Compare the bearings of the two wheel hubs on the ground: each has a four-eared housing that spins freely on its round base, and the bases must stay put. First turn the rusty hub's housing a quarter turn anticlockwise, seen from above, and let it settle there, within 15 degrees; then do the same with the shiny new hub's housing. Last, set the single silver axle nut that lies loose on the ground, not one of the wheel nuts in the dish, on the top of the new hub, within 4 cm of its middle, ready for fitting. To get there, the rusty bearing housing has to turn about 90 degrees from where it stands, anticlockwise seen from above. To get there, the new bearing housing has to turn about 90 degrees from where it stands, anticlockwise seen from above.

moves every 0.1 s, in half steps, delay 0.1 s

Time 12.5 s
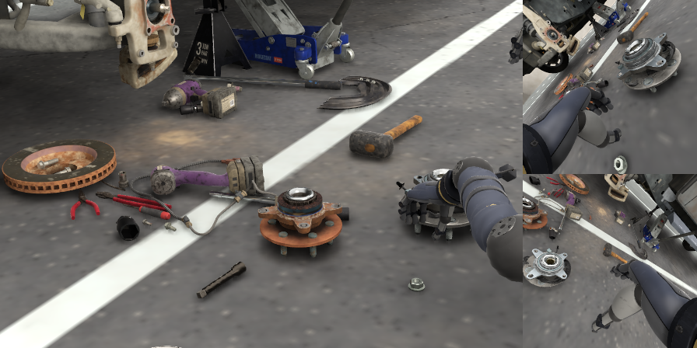C524 R644620653500600500432500573096t515488623i521606624m504606625r487607622l472604602e742575636 L574686591491598515538518409040t515479624i521425625m504423625r488422622l473420609e583635482

L464540428478510487500
L473528448485508492500
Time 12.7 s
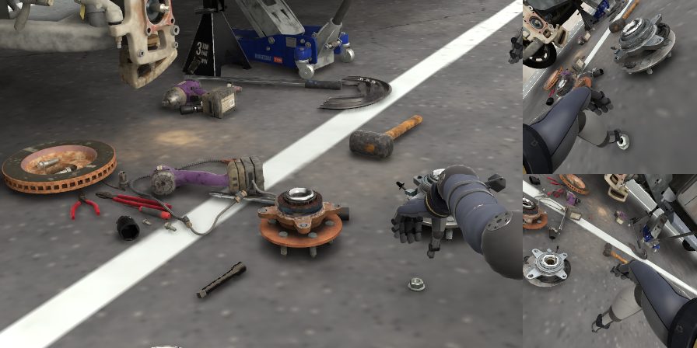C524 R644620653500600500432500573096t515488623i521606624m504606625r487607622l472604602e742575636 L570691582496600506535507407044t515482625i521423626m504423626r488422622l473420609e580631478

L484518467491504495500
L492508487494502497500
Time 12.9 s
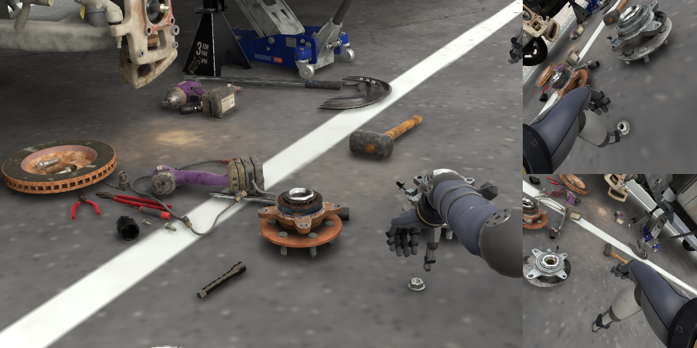C524 R644620653500600500432500573096t515488623i521606624m504606625r487607622l472604602e742575636 L567694576499600502533502405045t515483625i521423626m504423626r488422622l473420609e578628475

hold
hold
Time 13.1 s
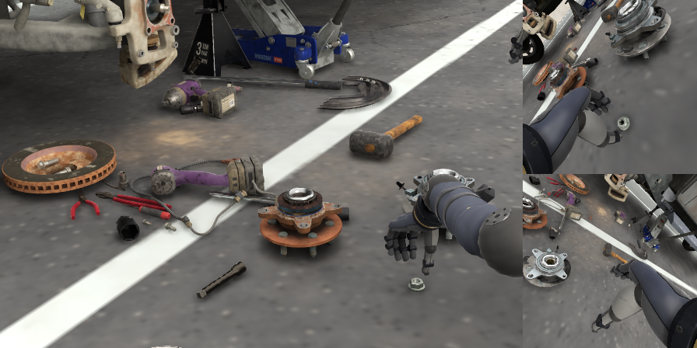C524 R644620653500600500432500573096t515488623i521606624m504606625r487607622l472604602e742575636 L566695575500600500532500405045t515483625i521423626m504423626r488422622l473420609e578628474

hold
L500508500t500494500i500507500m500506500r500505500l500506500e498496502
L500518500
